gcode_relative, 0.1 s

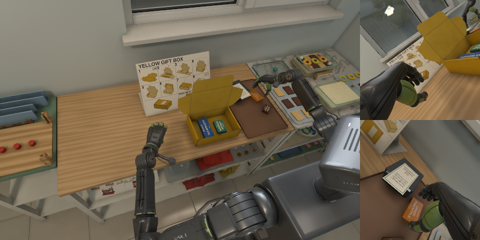R 648 -326 102, 0 1 -100, 94 34 0, 71, tips 15 4 124, 21 90 125, 4 90 125, -12 90 122, -27 92 108. L 501 322 117, 49 -30 -82, -70 42 -58, 25, tips 15 -27 125, 22 -67 125, 4 -67 126, -13 -67 121, -27 -70 109. Base. Camera -2 466 980, 53 -24 -82, -31 -95 7

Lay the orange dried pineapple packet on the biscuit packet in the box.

T1 G91 G1 X3.1 Y-2.4 Z-1.2 A0.1 B0.0 C-0.6 S70.8
T2 G91 G1 X0.3 Y0.1 Z-0.2 A0.0 B0.0 C0.0 S25.0
